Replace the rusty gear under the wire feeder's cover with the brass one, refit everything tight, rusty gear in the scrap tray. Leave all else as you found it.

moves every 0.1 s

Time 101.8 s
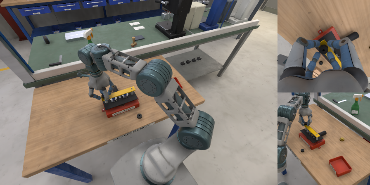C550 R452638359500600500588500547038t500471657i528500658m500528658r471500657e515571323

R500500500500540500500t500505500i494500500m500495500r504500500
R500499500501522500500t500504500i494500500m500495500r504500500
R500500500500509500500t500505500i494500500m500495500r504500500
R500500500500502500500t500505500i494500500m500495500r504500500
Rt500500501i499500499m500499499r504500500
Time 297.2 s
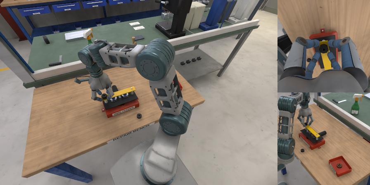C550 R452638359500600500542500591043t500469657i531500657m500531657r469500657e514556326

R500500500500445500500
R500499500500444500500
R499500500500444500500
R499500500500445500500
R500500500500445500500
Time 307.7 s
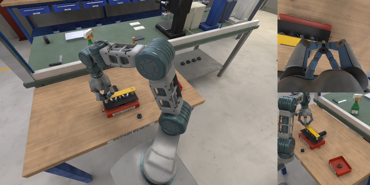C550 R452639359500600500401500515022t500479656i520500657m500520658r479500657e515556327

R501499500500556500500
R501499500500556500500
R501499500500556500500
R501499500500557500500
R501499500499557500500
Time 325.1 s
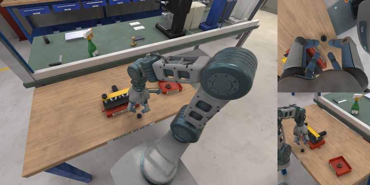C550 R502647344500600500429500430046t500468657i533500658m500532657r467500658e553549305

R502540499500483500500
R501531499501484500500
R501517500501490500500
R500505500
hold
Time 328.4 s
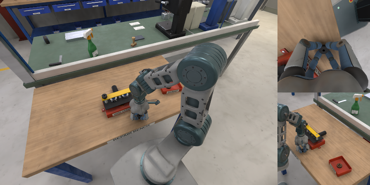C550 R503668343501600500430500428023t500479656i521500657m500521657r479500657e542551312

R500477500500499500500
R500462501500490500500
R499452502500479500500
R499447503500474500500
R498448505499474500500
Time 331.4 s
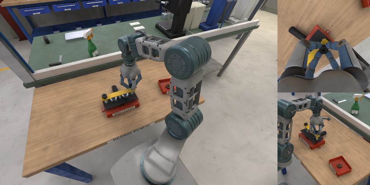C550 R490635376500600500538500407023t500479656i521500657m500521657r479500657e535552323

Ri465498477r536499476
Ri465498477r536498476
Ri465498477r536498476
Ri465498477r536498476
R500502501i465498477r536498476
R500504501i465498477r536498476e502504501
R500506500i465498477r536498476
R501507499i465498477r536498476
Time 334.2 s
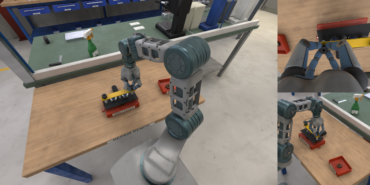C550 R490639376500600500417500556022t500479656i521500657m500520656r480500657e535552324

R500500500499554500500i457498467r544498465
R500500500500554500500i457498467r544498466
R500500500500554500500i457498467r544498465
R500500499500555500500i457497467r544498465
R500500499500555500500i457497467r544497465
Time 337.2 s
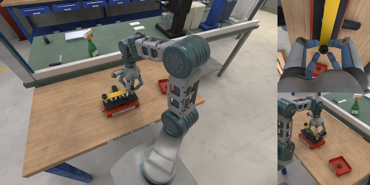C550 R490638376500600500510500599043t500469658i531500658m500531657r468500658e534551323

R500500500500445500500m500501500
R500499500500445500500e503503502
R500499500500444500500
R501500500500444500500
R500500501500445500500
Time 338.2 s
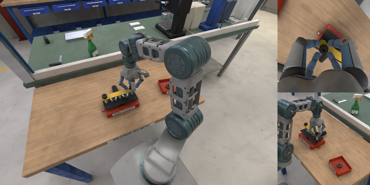C550 R491638376500600500407500464043t500469658i531500658m500532657r468500658e535552323

R500499500500445499500
R500500500500445500500
R500500500500445500500t500505500i495500500m500496500r505500500
R500500500500445500500
R500500500500448500500t500505500i495500500m500496500r505500500
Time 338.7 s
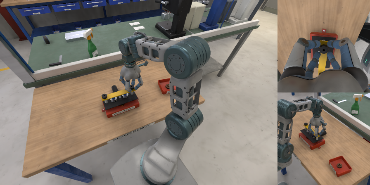C550 R490638376500600499481499402036t500473658i528500658m500529657r472500658e535552324

R500500500500464500500t500505500i495500500m500496500r506500500
R500500500501481500500t500505500i495500500m500496500r505500500
R500500500501493500500t500505500i495500500m500496500r505500500
R500500500500498500500t500506500i495500500m500496500r506500500
Rt500500499i500500499m500496501r503500500
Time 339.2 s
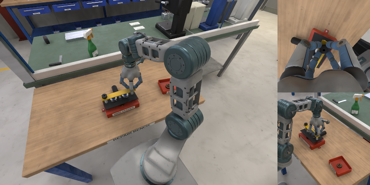C550 R490638376500600500508500400027t500478659i523500658m500524657r477500658e535552324

R500500499t500502499i498500499m500499500r502500499
R500500499500502500500t500514493i480500490m500483491r519500490
R500500500500508500500t500525486i465500479m500468480r534500478
R500500500500517500500t500526485i463500477m500466478r536500476e502503500
R500500499500533500500i464500476m500466478r536500476
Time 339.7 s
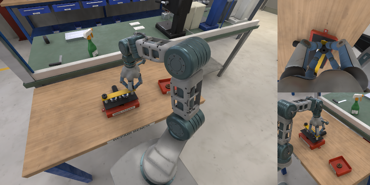C550 R491638376500600500495500400023t500480657i521500657m500522657r479500657e536553323

R500499499500547500500t500525485i463500475m500466477r536500475
R500499499500554500500t500528483i460500472m500462473r540500471
R500499499500556500500t500531480i457500467m500459469r543500467
R500499499500556500500r543500466
R500499500500555500500
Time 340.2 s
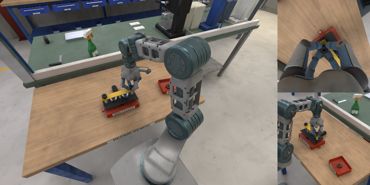C550 R491638376500600500411500455022t500480657i521500657m500521657r480500657e535552323

R499499500500555500500
R499499500500555500500
R499499500500555500500
R499499500500555500500e502501500
R499499500500555500500
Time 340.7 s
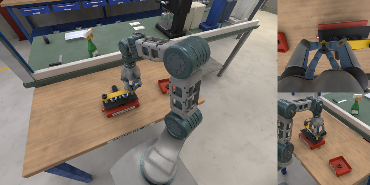C550 R491638376500600500414500552022t500480657i521500657m500521657r480500657e535552324

R499499500500555500500
R499499500500555500500
R499499500501555500500
R500499500501556500500
R500499500500556500500
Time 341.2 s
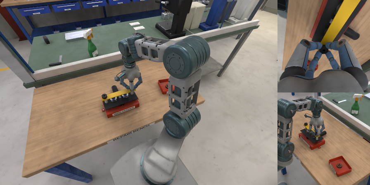C550 R491638376500600500499500600022t500480657i521500657m500521657r480500657e535552323

R500499501500555501500
R500499501500555500500
R500499500500555500500
R500499500500555500500e501501500
R500499500501556500500
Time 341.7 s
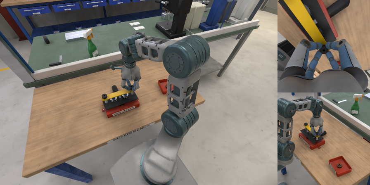C550 R491638376500600500578500562022t500480657i521500657m500521657r480500657e534551323

R500499500500556500500
R500499500500555500500
R500499500500555500500t500530481i457499467m500458468r543499467
R500499500500555500500
R500499500500552500500t500524487i465499477m500467478r535499477
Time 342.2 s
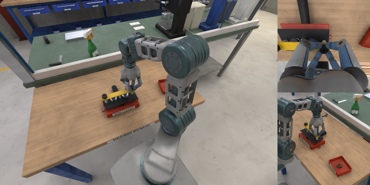C550 R490638376500600500590500457022t500480657i521500657m500521657r480500657e533551323

R500499500500537500500t500508496i487500494m500488494r513500494
R500499500500518500500t500499500i501500500m500501500r499500500
R500499500500499500500t500497500i503500500m500503500r497500500
R500500500500484500500t500495500i505500500m500505500r495500500e503502502
R500500500500467500500t500490500i509500500m500510500r491500500
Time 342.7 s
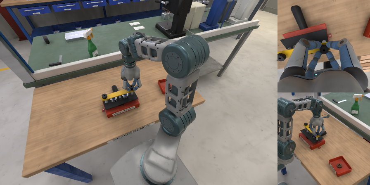C550 R491638376500600500583500444029t500477657i524500658m500525657r476500657e533551323

R501500500500453500500m500509500r492500500
R500500500500446500500t500495500i505500500m500504500
R500500500500445500500r498500500
R500500500500445500500
R500500500500445500500
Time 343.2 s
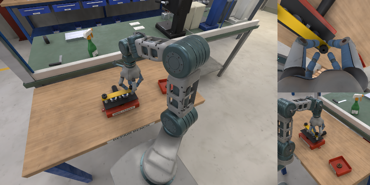C550 R490638376500600500590500544044t500468657i531500658m500532657r469500658e534551323

R500500500500445500500
R500500500500445500500
R500500500500445500500
R500500500500445500500
R500500500500445500500
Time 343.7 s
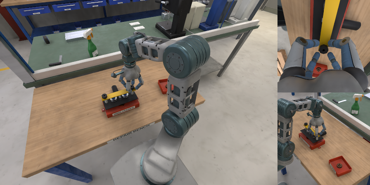C550 R491638376500600500510500600044t500468657i531500658m500531657r469500658e534551323

R500500500500445500500
R500500500500445500500
R500500500500445500500
R500500500500445500500e503503501
R500500500500444500500
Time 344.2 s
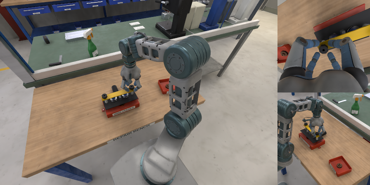C550 R491638376500600500421500561044t500468657i531500658m500531657r469500658e535552323

R500499499500445500500
R499499500500445500500
R499500500500445500500
R501500500500445500500
R500500500501445500500
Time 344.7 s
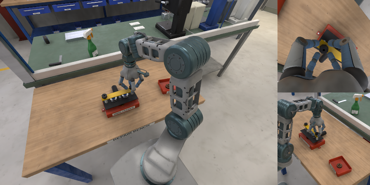C550 R491638376500600500407500464044t500468657i531500658m500531657r469500658e535552324

R500500500501445500500
R500500499500445500500
R500500500500445500500t500505500i495500500m500496501r505500500
R500500500500445500500
R500500500500448500500t500505500i495500500m500496500r505500500
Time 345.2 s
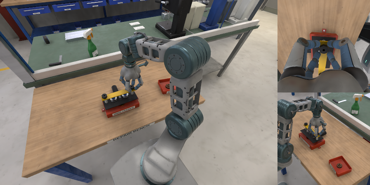C550 R491638376500600500481500402037t500473657i528500658m500528658r472500658e535552324

R500500500500463500500t500505500i495500500m500495500r505500500
R500500500500481500500t500505500i495500500m500494500r505500500
R500500500501493500500t500505500i495500500r505500500
Rt500505500i495500500m500495500r505500500
R500500500500500500500t500501499i498500499m500498499r502500499
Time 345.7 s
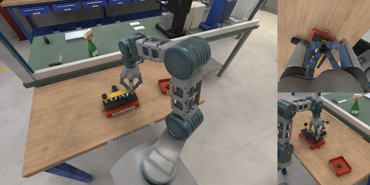C550 R490638376500600500507500400027t500478658i523500658m500523658r477500658e535552323

Rt500512494i481500491m500481491r519500491
Rt500523486i465500477m500465477r534500477
R500500500500502500500t500530480i456500466m500456466r544500466
R500499500500508500500t500529481m500457467
R500499500500517500500
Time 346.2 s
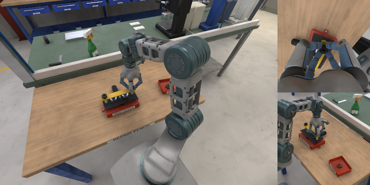C550 R491638376500600500499500400022t500480656i521500657m500521657r480500657e535552324

R500499500500533500500t500528482
R500499499500547500500e502502500
R500499499500554500500
R500499499500555500500
R500499500500555499500
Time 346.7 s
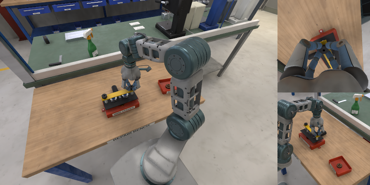C550 R491639376500600500429500430022t500480656i521500657m500521657r480500657e535553324

R500499500500555500500
R500499500500555500500
R500499500500555500500
R499499500500556500500
R499499500500556500500
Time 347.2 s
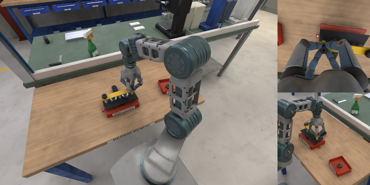C550 R491639376500600500406500534022t500480656i521500657m500521657r480500657e535552323

R499499500500555500500
R499499500500555500500e501502501
R499499500500555500500
R500499500500555500500
R499499500500555500500
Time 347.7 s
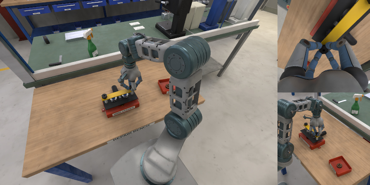C550 R491639376500600500479500598022t500480656i521500657m500521657r479500657e535552323

R500499500500555500500
R500499500500555500500
R500499500500556500500
R500499500500556501500
R500499500500555501500
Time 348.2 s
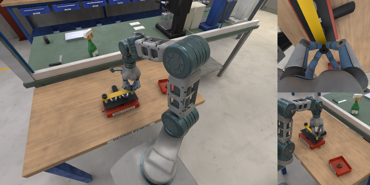C550 R491639376500600500572500569022t500480656i521500657m500521657r480500657e534551323

R500499500500555500500
R500499500500555500500
R500499500500555500500e501501501
R500499500500555500500
R500499500500555500500
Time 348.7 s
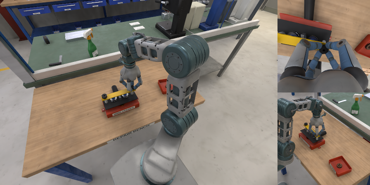C550 R490639376500600500597500475022t500480656i521500657m500521657r480500657e534551323

R500499500500553500500t500521488i466500477m500466477r534500477
R500499500500537500500t500507497i487500494m500487494r513500494
R500499500500518500500t500499500i501500500m500501500r499500500
R500499500500499500500t500497500i503500500m500503500r497500500
R500499500500484500500t500495500i505500500m500505500r495500500
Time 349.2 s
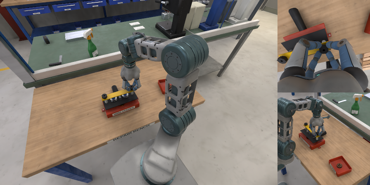C550 R490639376500600500581499441028t500477657i524500657m500524657r477500657e533551323

R500500500500467500500t500491500i509500499m500508499r491500499
R500500500500453500500i507500500m500507500r492500500
R500500500500446501500t500495501r495500500
R500500500500445501500
R501500500500445500500
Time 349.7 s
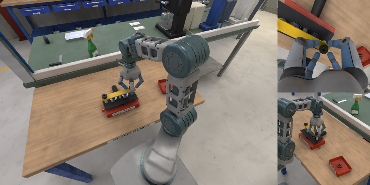C550 R490639376500600500597500525044t500468657i531500657m500531657r469500657e534551323

R500500500500445500500
R500500500500445500500
R500500500500445500500
R500500500500445500500
R500500500500445500500e504503501
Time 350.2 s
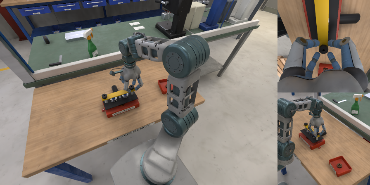C550 R491639376500600500539500592044t500468657i531500657m500531657r469500657e534551323

R500500500500445500500
R501500499500445500500
R499500500500444500500
R499500500500444500500
R500500500500445500500
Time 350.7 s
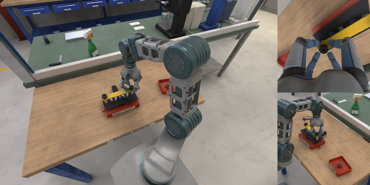C550 R490639376500600500434500575044t500468657i531500657m500531657r469500657e535552324

R500500500500445500500
R500500500500445500500
R500499500500445500500
R500499500500445500500
R500500500500445500500
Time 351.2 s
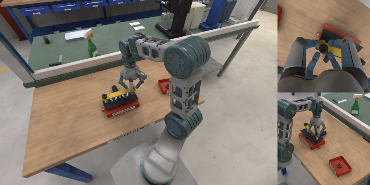C550 R491638376500600500401500484044t500468657i531500657m500531657r469500657e535552324

R500500500500445500500
R500500500501445500500
R500500500501445500500
R500500500500445500500t500505500i496500500m500496500r504500500
R500500500500445500500
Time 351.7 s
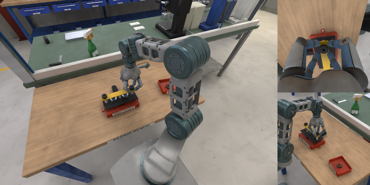C550 R491639376500600500462500408040t500471658i530500657m500530657r470500657e535552324

R500500500500448500500t500505500i496500500m500496500e502503500
R500500500500464500500t500505500i496500500m500496500r504500500
R501500500500481500500t500505500i496500500m500496500r504500500
R500500500t500505500i496500500m500496500r504500500
R500500499500498500500t500505500i496500500m500496500r504500500
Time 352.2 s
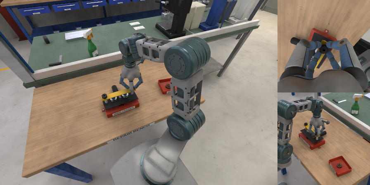C550 R491638376500600500507500400028t500477658i524500657m500524657r476500657e535553324

Rt500500499i496500500m500496500r504500500
Rt500500499i500500501m500500501r501500500
R500500500500502500500t500513494i483500492m500483492r516500492
R500500500500508500500t500525487i467500479m500467479r532500480
R500500500500517500500t500532479i456500466m500457466r543500467
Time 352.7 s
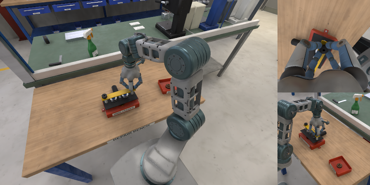C550 R491639376500600500499500400023t500479657i521500657m500521657r479500656e535553324

R500499500500533500500t500531480i458500467m500458467r541500468
R500499500500547500500t500530481i459500468m500458468r541500469
R500499499500554500500
R500499499500555500500
R500499500500556500500
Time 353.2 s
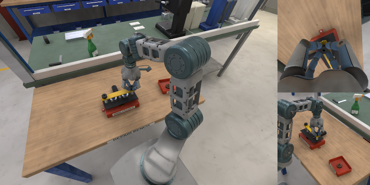C550 R491639376500600500422500437022t500480656i521500656m500521657r479500656e535552323

R499499500500555499500
R499499500500555500500e501502501
R499499500500555500500
R500499500500555500500
R499499500500556500500
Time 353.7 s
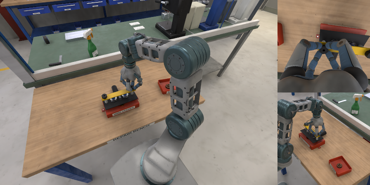C550 R491639376500600500406500533022t500480656i521500656m500521657r479500656e535552324

R500499500500556500500
R500499500500555500500
R499499500500555500500
R500499500500555500500
R500499500500555500500
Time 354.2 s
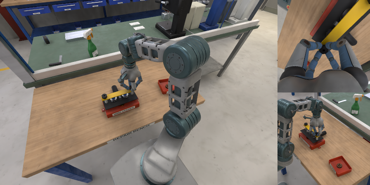C550 R491639376500600500479500598022t500480656i521500656m500521657r479500656e534552323

R500499500500555500500
R500499500500555500500
R500499500500556500500e502501501
R500499500500556500500
R500499500500555500500
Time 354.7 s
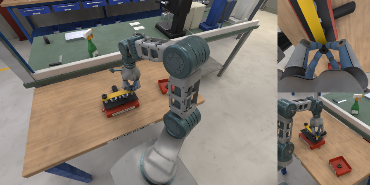C550 R490639376500600500565500576022t500480656i521500656m500521657r479500656e534552324

R500499500500555500500
R500499500501555500500
R500499500501555500500
R500499500500555500500
R500499500500555500500
